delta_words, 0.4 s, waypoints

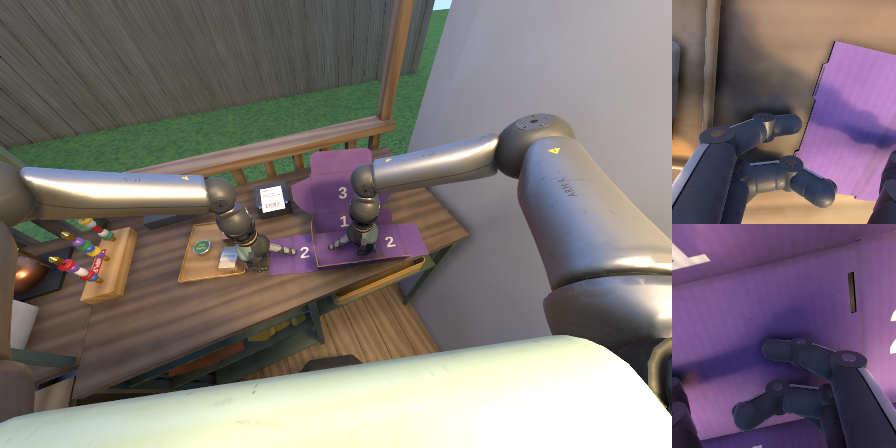R 83 652 390, 5 100 8, 100 -5 0, 59, tips 0 -98 131, 23 -7 135, 0 -21 98, -23 -7 133. L -228 653 335, 7 100 2, 95 -7 30, 58, tips 0 98 131, 23 4 137, 0 22 97, -23 3 137. Base. Head -7 53. Camera 659, 0 80 60, 100 0 0

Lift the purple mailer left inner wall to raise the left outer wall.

R right 5 down 10 tipright 3 close 15t500508506i500500500m500500500r500510508 L right 3 down 3 away 1 tipaway 0 close 1t500501499i500507493m500500500r500511493 B500500500 E499501
